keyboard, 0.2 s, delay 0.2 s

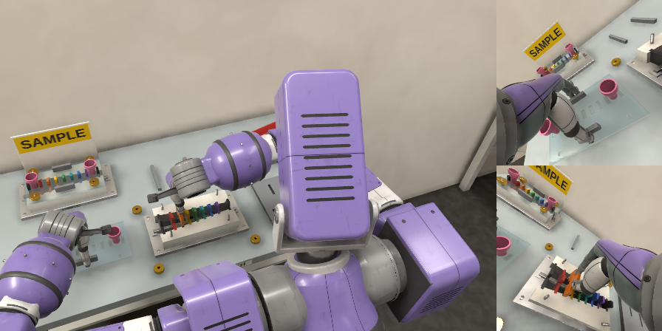R -142 859 730, 0 100 0, -33 0 94, 4, tips 16 33 124, 16 59 126, 7 45 62, -10 43 56. L -364 910 640, 0 100 0, 37 0 -93, 82, tips 15 2 124, 24 -96 125, 6 -96 125, -10 -43 56. Camera 953, 2 70 71, 100 -4 0

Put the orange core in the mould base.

R> x4 L> x15
